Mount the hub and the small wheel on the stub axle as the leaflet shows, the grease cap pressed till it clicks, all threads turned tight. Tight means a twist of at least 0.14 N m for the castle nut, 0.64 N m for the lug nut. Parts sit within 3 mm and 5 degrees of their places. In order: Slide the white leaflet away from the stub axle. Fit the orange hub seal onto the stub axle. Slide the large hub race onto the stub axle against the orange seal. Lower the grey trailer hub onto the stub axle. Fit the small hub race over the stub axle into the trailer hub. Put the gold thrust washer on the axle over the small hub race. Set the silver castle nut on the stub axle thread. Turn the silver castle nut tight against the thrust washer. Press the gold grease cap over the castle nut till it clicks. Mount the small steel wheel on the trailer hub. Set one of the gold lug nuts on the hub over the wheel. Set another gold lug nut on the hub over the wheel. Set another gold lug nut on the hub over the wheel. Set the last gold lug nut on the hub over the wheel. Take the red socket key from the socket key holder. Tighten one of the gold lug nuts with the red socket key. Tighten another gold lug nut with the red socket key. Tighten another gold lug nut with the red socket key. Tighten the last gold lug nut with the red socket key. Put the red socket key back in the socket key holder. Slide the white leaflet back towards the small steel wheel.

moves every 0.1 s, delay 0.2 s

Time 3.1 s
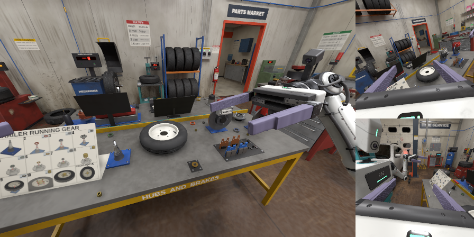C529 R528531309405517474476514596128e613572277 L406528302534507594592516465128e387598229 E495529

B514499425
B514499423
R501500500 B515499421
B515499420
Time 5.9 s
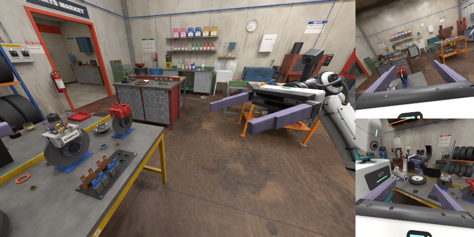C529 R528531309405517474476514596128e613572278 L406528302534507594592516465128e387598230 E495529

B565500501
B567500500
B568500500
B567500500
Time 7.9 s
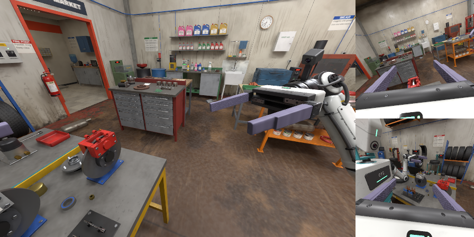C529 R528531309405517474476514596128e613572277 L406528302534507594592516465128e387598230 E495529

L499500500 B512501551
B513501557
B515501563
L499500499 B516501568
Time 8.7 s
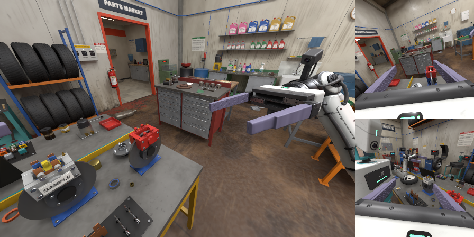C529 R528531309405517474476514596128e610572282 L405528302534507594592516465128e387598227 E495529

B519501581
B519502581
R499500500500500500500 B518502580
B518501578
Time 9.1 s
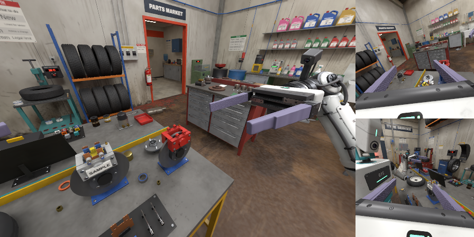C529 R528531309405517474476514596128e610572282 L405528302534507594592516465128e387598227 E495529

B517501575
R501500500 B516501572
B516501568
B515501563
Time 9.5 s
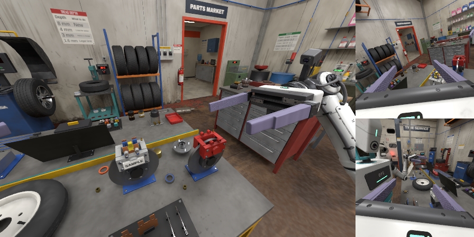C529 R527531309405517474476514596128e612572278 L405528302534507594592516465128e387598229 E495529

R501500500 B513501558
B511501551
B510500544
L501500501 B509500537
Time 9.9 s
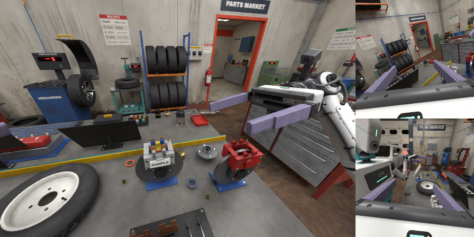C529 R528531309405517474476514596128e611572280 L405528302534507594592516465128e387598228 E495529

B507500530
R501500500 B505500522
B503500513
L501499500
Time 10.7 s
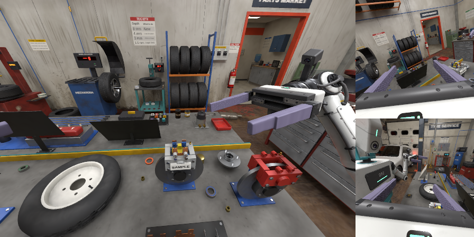C529 R528531309405517474476514596128e613572277 L406528302534507594592516465128e387597229 E495529

hold
L501500500
L503500502499501500500
L506499504499502499500
L510498505499503499500e498496508
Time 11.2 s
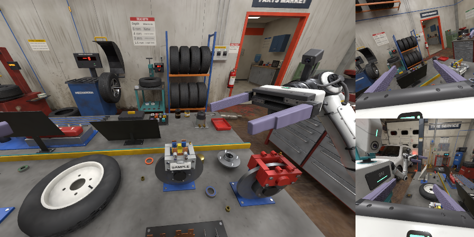C529 R528531309405517474476514596128e613572277 L406528302534507594592516465128e387597229 E495529

L513498506498504499500e498494511
L516499508497505499500e497492511
L519499509496505499500e496491512
L521499509495506499500e494489513
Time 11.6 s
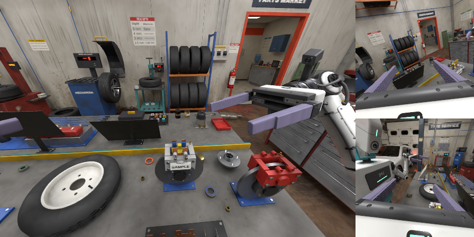C529 R528531309405517474476514596128e613572277 L411527305539509591590513460128e386596232 E495529

L523499509494506500500e493487514
L525500510494506500500e494485515
L527501510493506500500e494484516
L528503510492506501500e494482516
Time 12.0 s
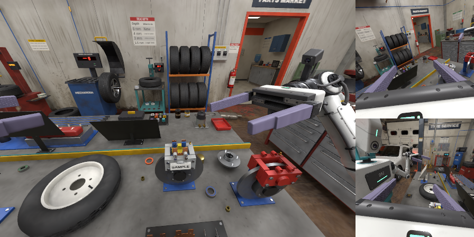C529 R528531309405517474476514596128e613572277 L420527309547516587587509451128e384591238 E495529

L527505509491505502500e494480515
L526507509490504502500e493479514
L525509509489503502500e493477513
L522512508488501503500e493476512
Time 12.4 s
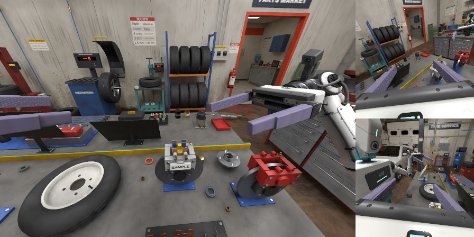C529 R528531309405517474476514596128e613572277 L434529314554531578582503443128e380580246 E495529

L519514507488499504500e494475511
L516516507488498504500e493475508
L511518507487497504500e493474506
L506520507487494505500e493474504
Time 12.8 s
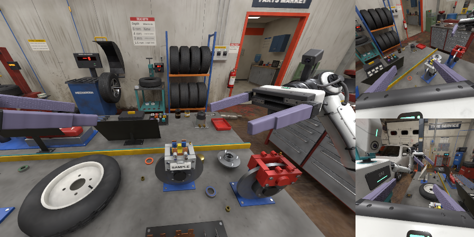C529 R528531309405517474476514596128e613572277 L443535318551548571582496443128e377569251 E495529

L501521506487492505500e494474502
L496522506488491505500e494474499
L491522506488490505500e493477497
L487522505488488504500e494477496
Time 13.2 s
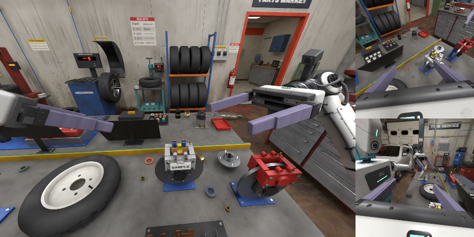C529 R528531309405517474476514596128e613572277 L444543320541563566588492453128e375560253 E495529

L483521504489487504500e495478495
L479520503490486504500e495479493
L476520502491485504500e495481492
L474519501492485504500e495484492
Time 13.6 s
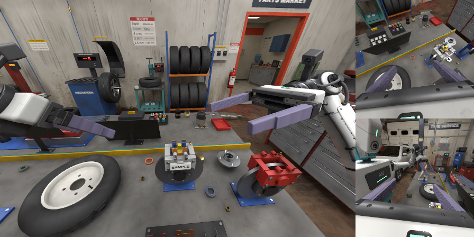C529 R528531309405517474476514596128e613572277 L438553322524577560595492471128e372550251 E495529

Re501500500 L473517500492485503500e496485491
L473515498493485502500e496487490
L473514497494485502500e496487489
L474513496495486502500e497488490
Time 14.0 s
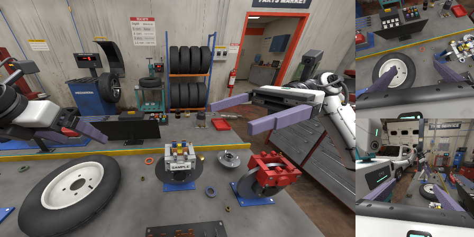C529 R528531309405517474476514596128e613572277 L426561323507585553600494496128e370542247 E495529

L476511496495487502500e497492492
L478510496496488501500e498494493
L480509496497490501500e498494492
L482508496497491501500e498495493
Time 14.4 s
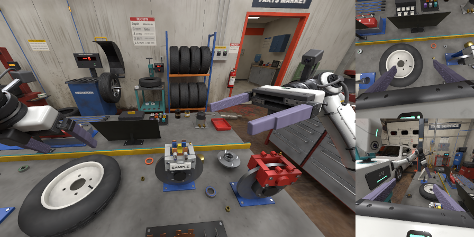C529 R528531309405517474476514596128e613572277 L415567321494589546599497517128e369537243 E495529

L485506496497492501500e499496496
L489505497498494501500e499498497
L492504497499496500500e499499496
L495502498499497500500
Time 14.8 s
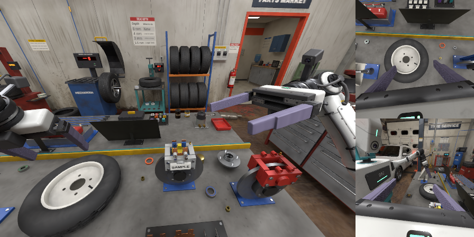C529 R528531309405517474476514596128e613572277 L407570319488590541595500530128e368535240 E495529

hold
hold
L494500500500499501460
L486501499501496503460
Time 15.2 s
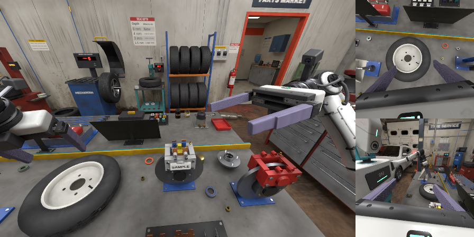C529 R528531309405517474476514596128e613572277 L405571319486591540594500533128e368535239 E495529

L474502497501493505460
L463503496501490507500
L455503496502487509460
L450503496502486510460
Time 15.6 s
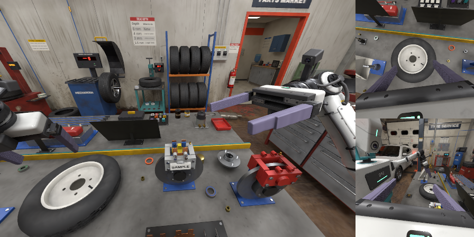C529 R528531309405517474476514596128e613572277 L397571318478589539591505541114e367535237 E495529

L449503495502485510462
L449504494502485510500
L449503495502485510500
L449503495502485510500
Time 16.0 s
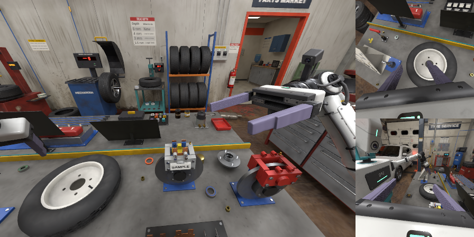C529 R528531309405517474476514596128e613572277 L375573316457584535579516560074e366538232 E495529

L450503494501486511500
L450502493501486511500
L450502493499485510500e501499502
L450503493497485509500
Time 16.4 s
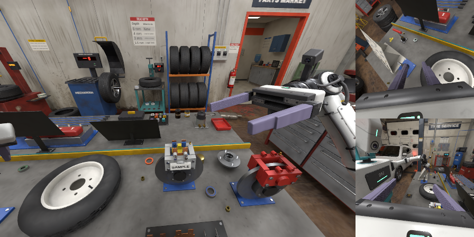C529 R528531309405517474476514596128e613572277 L350574313436573523558526577050e365540229 E495529

L451502493496486510500
L452503493495486510500
L452503493496486509500
L452502493496486509500
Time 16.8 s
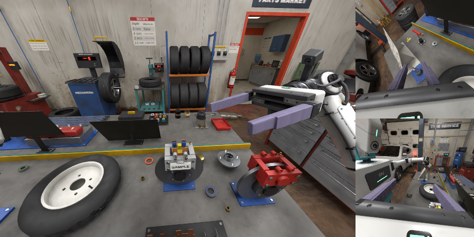C529 R528531309405517474476514596128e613572277 L330575310425566505537536585050e365540232 E495529

L452502492496486510500
L454502493496486510500
L457504494496487509500e512500529
L461506493497489507500
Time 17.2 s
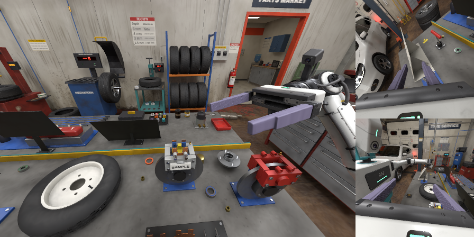C529 R528531309405517474476514596128e613572277 L306576306417553480509546588050e369541244 E495529

L466508492499494504500
L470512492
L471514492
L474515493500501500500
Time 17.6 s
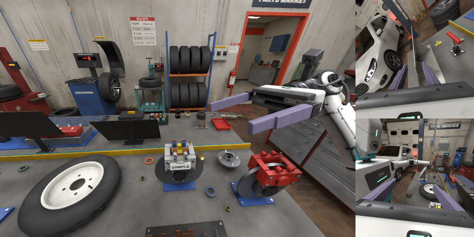C529 R528531309405517474476514596128e613572277 L292579302417546469495550587050e372542252 E495529

L480512495
L487508496
L494503498
hold
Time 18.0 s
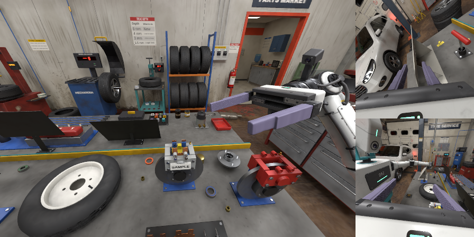C529 R528531309405517474476514596128e613572277 L282585299417546469496550587050e373545253 E495529

L500500500
hold
L500500500500500500460
L500500500500500500460
L500500500500500500460
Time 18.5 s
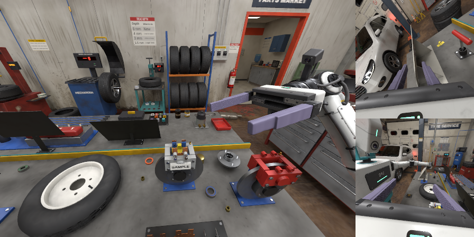C529 R528531309405517474476514596128e613572277 L281585298417546470496550587050e373545253 E495529

L500500500500500500460
L500500500500500500473
hold
hold
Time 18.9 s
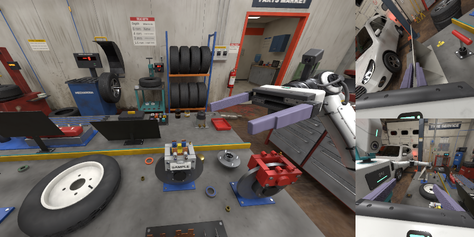C529 R528531309405517474476514596128e613572277 L281585298417546470496550587010e373545253 E495529

hold
hold
hold
L496501496500501500500
L492501490500503500500
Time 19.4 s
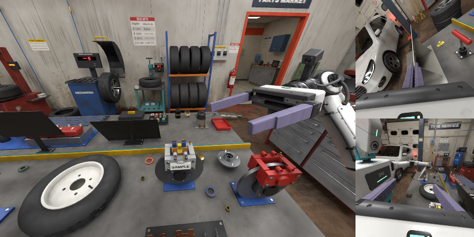C529 R528531309405517474476514596128e613572277 L281585298417546470496550587003e373545253 E495529

L487501485500504500500
L484501482500505500500
L483501481500505500500
L484501481500505500500
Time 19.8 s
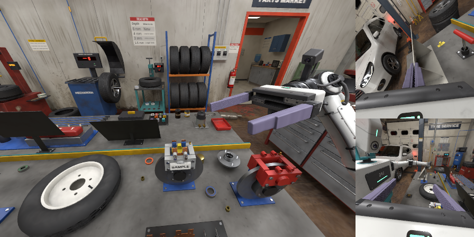C529 R528531309405517474476514596128e613572277 L277585294415546474500550587003e370545248 E495529

L484501481500504500500
L483501481500504500500
L483501481500505500500
L483501481500505500500
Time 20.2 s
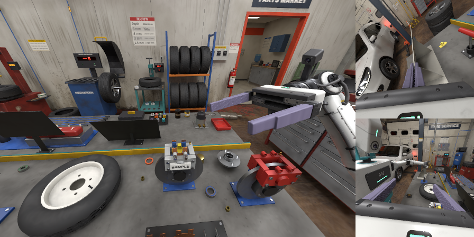C529 R528531309405517474476514596128e613572277 L270585286413546481507550586003e366544236 E495529

L483501481501504500500
L483501482501504500500
L486501484500504500500
L489501488500503500500
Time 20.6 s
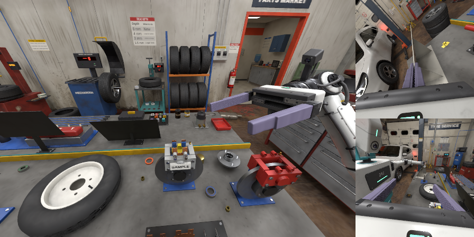C529 R528531309405517474476514596128e613572277 L261585276412546489515550585003e364544223 E495529

L493501493
hold
hold
hold
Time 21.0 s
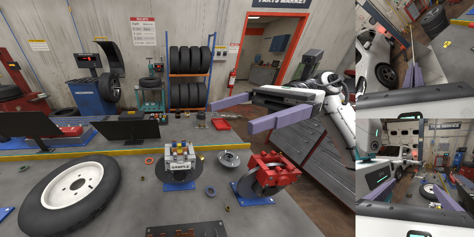C529 R528531309405517474476514596128e613572277 L258585273412546491517550585003e364544220 E495529

hold
L500501500500500500540
L500501500500500500540
L500501500500500500540
L500501500500500500540
L500501500501500500540
L500501500501500500540
L500499500500500500529
hold
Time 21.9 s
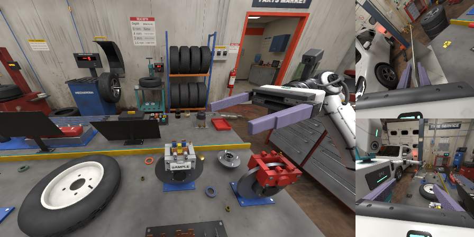C529 R528531309405517474476514596128e613572277 L259586273412546491518549585033e364544220 E495529

hold
hold
hold
hold
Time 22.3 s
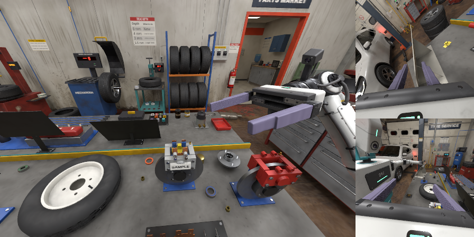C529 R528531309405517474476514596128e613572277 L259585273412546491518549585051e364544220 E495529

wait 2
E503508
E509528
E516549
E519557
E515544
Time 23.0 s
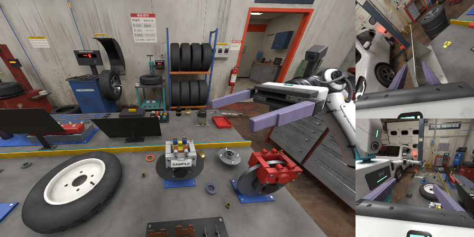C531 R529530309405517475477514596128e614571276 L259584276412546493519549585051e364543222 E496531

hold
hold
hold
hold
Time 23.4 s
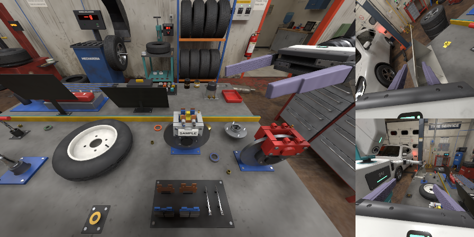C543 R535526309403517482484514598128e617566270 L263580295411546499524549583051e364539233 E500543

hold
hold
L506497500
L514493500
L526487501
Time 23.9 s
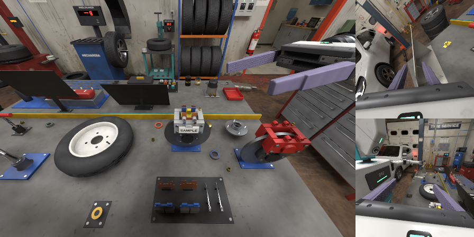C543 R535525309403517482484514598128e617566270 L264580295411546499525550583051e364539233 E500543

L537484503500500500521
L546488508500502498500
L551496513500505496500
L551505518500507495500
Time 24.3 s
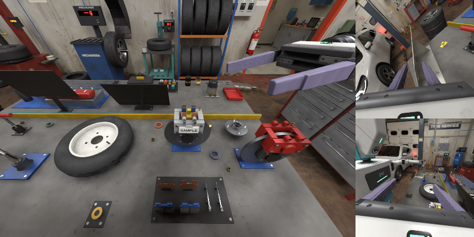C543 R535525309403517482484514598128e617566270 L277574296411546500525549583051e363538227 E500543

L551512522501508494500
L551515524501508494500
L552516524500508494500
L552515524500509493500
